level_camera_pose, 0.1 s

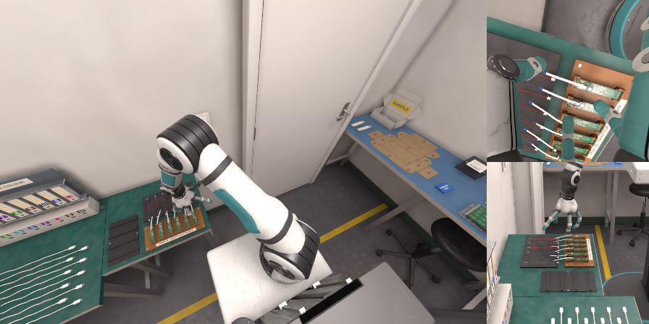R -288 851 403, 3 99 12, -25 13 -96, 83, tips 0 -56 147, 113 -37 129, 27 38 147, -27 38 147, -113 -36 129. Base. Camera 1731, 0 77 63, 100 0 0
R428713351503599512475513404083t500500500i500500500m500500500r500500500l500500500 B500500500

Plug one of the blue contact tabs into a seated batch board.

R427713352501599515489515402063t500509500m493490500r507490500
